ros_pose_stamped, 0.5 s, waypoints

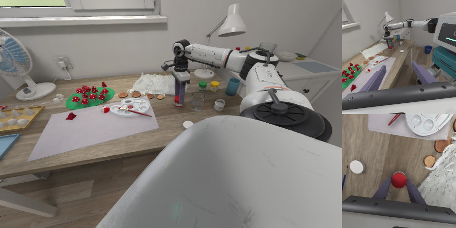R 398 -582 53, 0 0 -100, 79 -61 0, 53. L 467 36 300, -26 -85 -45, -96 28 2, 94. Camera 116 -69 468, 40 -61 -68, -83 -55 0
right_pose: {position: {x: 0.3979, y: -0.5821, z: 0.0532}, orientation: {x: -0.897, y: -0.443, z: 0.002, w: 0.001}}
right_gripper: {position: 0.0526}
left_pose: {position: {x: 0.4672, y: 0.0360, z: 0.2998}, orientation: {x: 0.514, y: -0.679, z: 0.307, w: 0.425}}
left_gripper: {position: 0.0936}

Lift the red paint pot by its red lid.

right_pose: {position: {x: 0.3988, y: -0.5802, z: 0.0691}, orientation: {x: -0.896, y: -0.444, z: 0.001, w: 0.001}}
right_gripper: {position: 0.0416}
left_pose: {position: {x: 0.4632, y: 0.0209, z: 0.2892}, orientation: {x: 0.514, y: -0.679, z: 0.307, w: 0.425}}
left_gripper: {position: 0.0822}
